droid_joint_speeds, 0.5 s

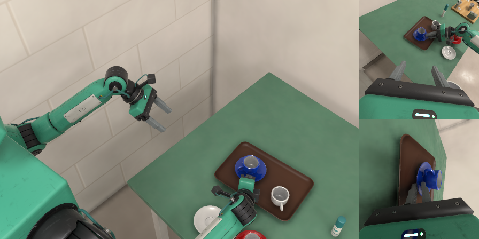R joints 9 6 6 82 -137 44 -136, 687 -271 25, 78 34 -53, 48 21 85, 13. L joints 31 15 -30 103 -130 82 -22, 610 20 228, 28 -62 -73, -90 -43 1, 71. Torso joints 770. Camera -41 -619 1326, 48 42 -77, 62 -79 -5

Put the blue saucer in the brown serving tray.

[-0.16, 0.05, 0.07, 0.39, -0.04, 0.21, 0.16, 0.88, 0.00, 0.00, 0.00, 0.00, 0.00, 0.00, 0.00, 0.36, 0.000]
